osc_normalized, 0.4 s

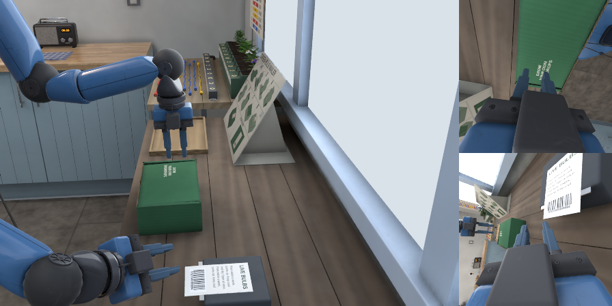R 509 -258 956, 65 65 -40, 22 -66 -71, 30. L 532 133 993, 3 0 -100, -100 0 -3, 28. Base. Camera 547 -899 1447, 11 91 -41, 99 -12 -1

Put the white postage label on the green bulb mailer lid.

[-0.007, -0.254, -0.073, 0.757, 0.155, -0.233, 0.37, 0.000, 0.000, 0.000, 0.000, 0.000, 0.000, 0.40, 0.000, 0.000, 0.000]
